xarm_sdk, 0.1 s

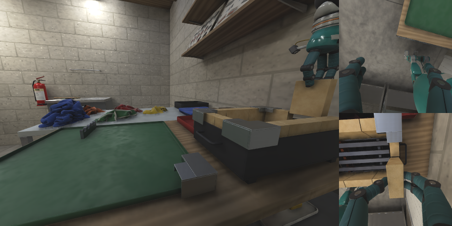R 322 -617 232, 0 -2 -100, -20 -98 2, 25, tips 0 -21 145, 12 21 146, -12 21 146. L 301 364 303, 0 0 -100, 0 -100 0, 126, tips 0 75 145, 12 -74 147, -12 -74 147. Base. Head -26 12. Camera 188 -41 208, 88 -43 -20, -43 -90 0
right.set_servo_cartesian([322.4, -617.2, 231.8, 178.9, -0.2, -11.4])
right.set_gripper_position(170)
right.move_thumb(0.0, -20.9, 144.5)
right.move_index(11.5, 21.4, 146.0)
right.move_middle(-11.5, 21.5, 146.4)
left.set_servo_cartesian([301.0, 363.7, 303.4, 179.9, 0.2, 0.1])
left.set_gripper_position(850)
left.move_thumb(0.0, 75.1, 145.4)
left.move_index(11.5, -74.1, 146.5)
left.move_middle(-11.5, -74.1, 146.5)
base.move(0.0, 0.0, 0.0)
head.move(-25.7, 11.5)

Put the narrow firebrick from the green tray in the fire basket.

right.set_servo_cartesian([322.5, -617.4, 219.2, 179.0, -0.2, -11.4])
right.set_gripper_position(72)
right.move_thumb(0.0, 10.8, 127.7)
right.move_index(11.5, -6.0, 134.2)
right.move_middle(-11.5, -7.3, 133.4)
left.set_servo_cartesian([300.8, 364.2, 303.3, 179.9, 0.2, 0.1])
head.move(-25.6, 11.5)
